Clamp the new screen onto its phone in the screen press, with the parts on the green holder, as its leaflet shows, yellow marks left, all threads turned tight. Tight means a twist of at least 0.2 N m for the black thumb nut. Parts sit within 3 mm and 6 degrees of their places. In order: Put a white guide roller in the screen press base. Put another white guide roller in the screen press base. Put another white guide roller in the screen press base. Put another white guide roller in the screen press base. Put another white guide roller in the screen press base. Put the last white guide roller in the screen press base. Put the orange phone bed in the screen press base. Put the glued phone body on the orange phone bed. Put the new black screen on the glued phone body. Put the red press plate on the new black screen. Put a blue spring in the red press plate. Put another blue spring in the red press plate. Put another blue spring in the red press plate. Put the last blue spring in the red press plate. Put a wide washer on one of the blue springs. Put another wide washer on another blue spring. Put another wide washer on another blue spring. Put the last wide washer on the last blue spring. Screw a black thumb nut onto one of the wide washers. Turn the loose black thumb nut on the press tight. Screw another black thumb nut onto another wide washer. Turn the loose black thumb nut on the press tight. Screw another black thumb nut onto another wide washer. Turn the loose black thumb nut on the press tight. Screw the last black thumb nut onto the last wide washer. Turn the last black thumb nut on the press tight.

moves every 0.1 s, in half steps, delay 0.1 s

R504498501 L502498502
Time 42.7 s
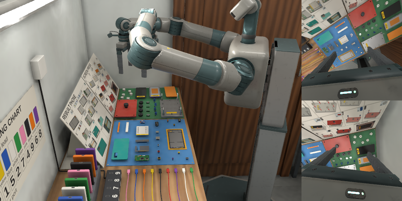C527 R457660659500600500534500594128e534604694 L492636587500600500534500594128e490583503

R504494501 L502494502
R502482502e497488495 L502482502e498488502
R502464500e496470493 L504466499e498470502
R502448500e496454493 L504448499e498456502
R504440499e496450493 L504440499e499450504
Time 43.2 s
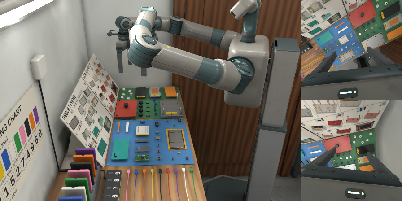C527 R457657660500600500534500594128e534601694 L492633587500600500534500594128e490581504

R504440501e496450493 L504438501e499450504
R502446502e496454493 L502444502e499452504
R502452502e496456493 L502450502e497456505
R502452500e497456495 L502452500e497456503
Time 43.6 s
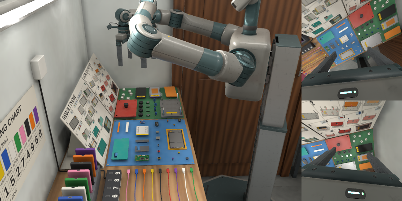C527 R457646660500600500534500594128e534589694 L492622587500600500534500594128e491569504

R504448499e497454495 L502448500e497454503
R504448499e497454495 L504450499e497452503
R504454501e497456497 L504456501e497454503
R504468501e495466497 L504468501e497466503
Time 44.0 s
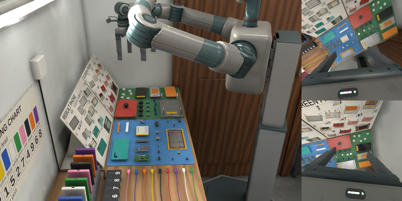C527 R457638659500600500534500594128e534583694 L492614587500600500534500594128e490562504

hold
hold
hold
hold
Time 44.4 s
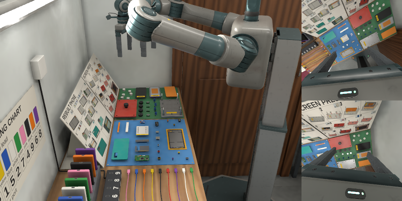C527 R457635660500600500534500594128e534578694 L492610587500600500534500594128e490558503

hold
hold
B500500501
B500502507
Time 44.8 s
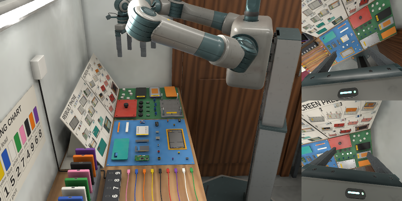C527 R457634659500600500534500594128e534578694 L492610587500600500534500594128e490558503

B499505516
B499508526
B498510535
B498513544
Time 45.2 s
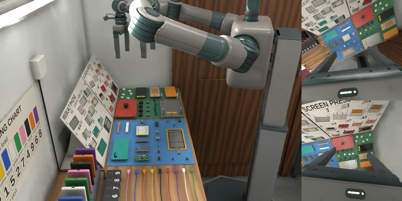C527 R453635651500600500530500596128e529578688 L492610580500600500529500596128e494558496

B497515552
B497517559
B496518566
B496520571
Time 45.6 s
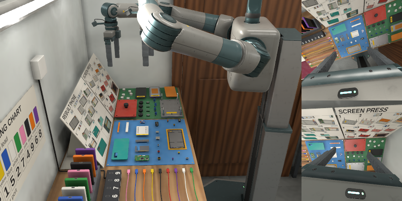C527 R442634611500600500512500599128e508578658 L493610549500600500512500599128e513558462

B495521575
L504498499 B495522578
B495523580
B495523581
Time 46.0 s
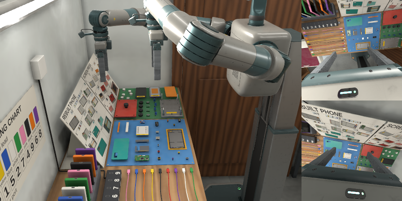C527 R439635566500600500492500600128e495578630 L501610515500600500492500600128e534558438

B495523580
B495522579
B496522576
B496520571
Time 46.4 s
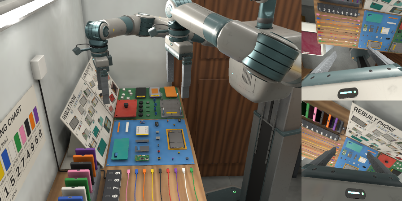C527 R447634512500600501468500595128e487578587 L520610477500600500468500595128e571558411

B496519566
B496517560
B497515553
B498513545
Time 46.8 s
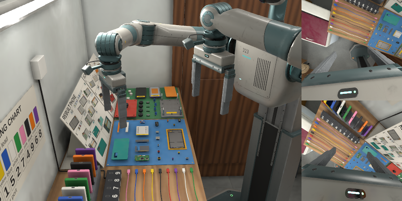C527 R464634469500600501449499586128e487578551 L543610450500600500449500586128e606558395

B498510537
B499508528
B499505518
B500502508
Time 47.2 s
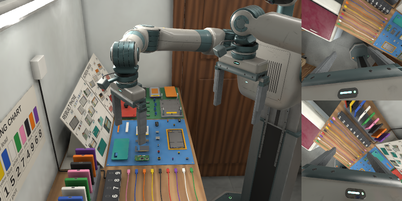C527 R478634447500600501440499580128e491578531 L558610437500600500440500580128e626558390

hold
hold
hold
hold
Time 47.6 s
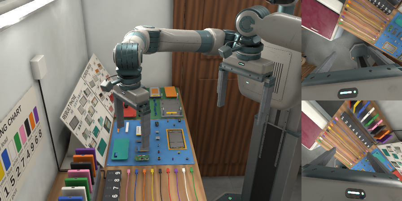C527 R479634445500600500439500579128e491578528 L559610436500600500438500579128e629558389

hold
R503498503
R500500508
R495506515500502498500
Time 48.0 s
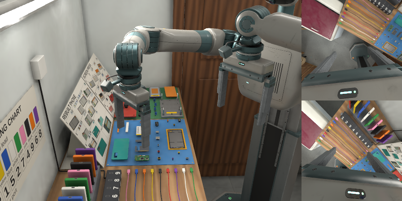C527 R479634444500600500439500579128e491578528 L560610435500600500438500579128e629558389

R493512524499506496500
R490518535499508494500e481526525
R487522544498512492500e475536536
R482528557500514492500e472542547
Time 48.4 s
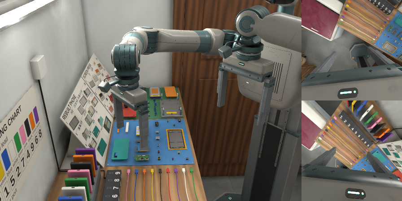C527 R478636448502600500441501581128e489580532 L560610435500600500438500579128e629558389

R481532568500516490500e468550559
R479534579500518490500e467550571
R477538587500522490500e467556581
R475540598500524490500e469562587
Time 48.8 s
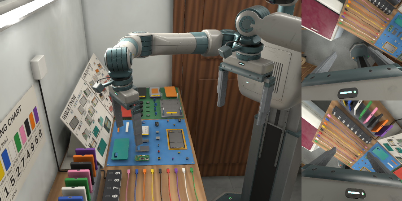C527 R474643461508600498451505587128e482590547 L560610435500600500438500579128e629558389

R475538608500526490500e469562599
R475538616500528492500e476560610 Le496504499
R477536622501530494500e483558615
R478534630501532494500e489554623
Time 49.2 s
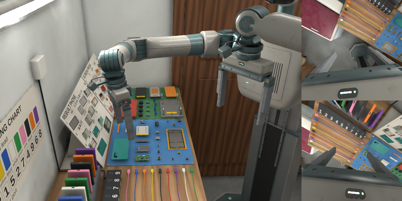C527 R470649477513599496464508593128e478598562 L559610436500600500438500579128e629558389

R481530634501532496500e497554624
R484526637502532500500e505546628
R488520638504532501500e511538623
R492516637505532503500e517528621
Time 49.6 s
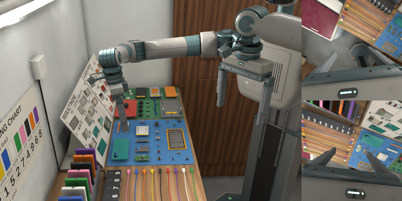C527 R466655501514599494483509598128e477607586 L559610436500600500438500579128e629558389

R496512634505532503500e524526614
R498508628507530505500e526514607
R501504621508528506500e528508598
R505500612508526508500e531506591
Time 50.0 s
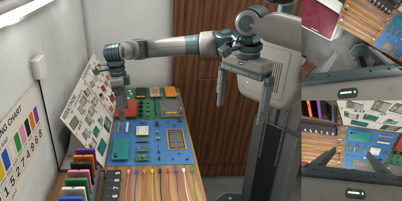C527 R465658525510599494503506600128e482612609 L559610436500600500438500579128e629558389

R507496601508524508500e530502579
R510494590508520506500e528496568
R510494578506516507500e525492556
R510492563506514507500e523498548
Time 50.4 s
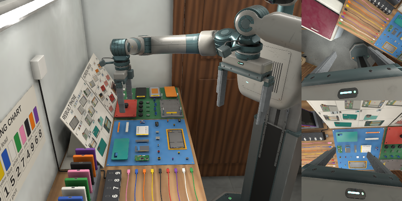C527 R466658544504600497518502598128e488612625 L559610436500600500438500579128e629558389

R509492547505510505500
R508494533505508503500
hold
R504498507
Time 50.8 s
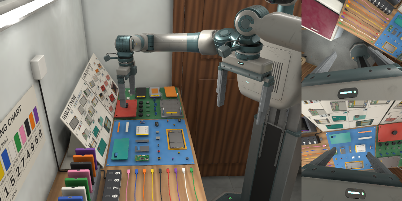C527 R467657554500600500525500597128e492611633 L559610436500600500438500579128e629558389

hold
hold
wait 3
R506494499
hold
